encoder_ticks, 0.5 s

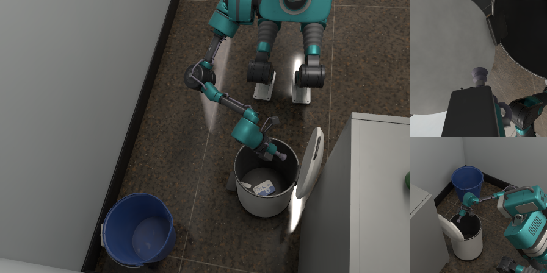R joints 99 27 -60 98 79 -58 70, 606 28 461, 9 75 -66, -24 -62 -74, 40. Torso joints 21. Camera 1072 -13 1546, -42 -20 -89, -19 97 -13
3178,2354,1362,3160,2949,1383,2850,40,21

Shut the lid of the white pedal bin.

3162,2317,1473,3184,3073,1477,2794,40,22
